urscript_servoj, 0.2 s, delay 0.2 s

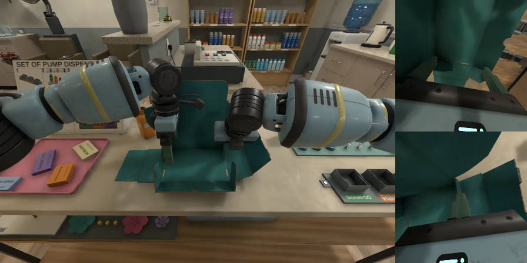R joints 130 28 -97 100 70 -78 76, 602 -101 872, 45 0 -90, -2 -100 0, 0. L joints 128 19 -87 79 97 -96 -29, 568 79 897, -5 0 -100, -100 -1 5, 108. Torso joints 311. Base. Camera 229 0 1224, 78 0 -62, 0 -100 0
servoj([2.2749, 0.4872, -1.6883, 1.7509, 1.2204, -1.3657, 1.3341]) # right
rq_move(255) # right
servoj([2.2409, 0.3291, -1.5246, 1.3796, 1.6893, -1.6833, -0.4975]) # left
rq_move(5) # left
set_torso([0.311])
set_base([0.000, 0.000, 0.0000])

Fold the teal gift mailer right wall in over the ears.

servoj([2.2647, 0.4846, -1.6962, 1.7422, 1.2235, -1.3634, 1.3286]) # right
rq_move(254) # right
servoj([2.2203, 0.4417, -1.5289, 1.4617, 1.7256, -1.6987, -0.5115]) # left
rq_move(1) # left
set_torso([0.313])
